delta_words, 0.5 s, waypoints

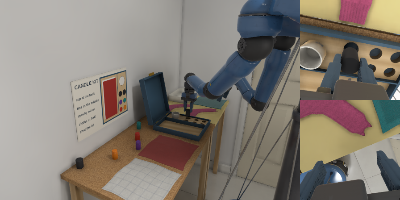R 535 493 1471, -19 97 17, 67 0 75, 94. L 265 538 1345, -1 100 -1, 88 0 -47, 32. Base. Camera 626, 0 33 94, 100 0 0

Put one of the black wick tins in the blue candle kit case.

R left 1 L right 2 down 9 away 1 tipaway 0 close 8 B500500500
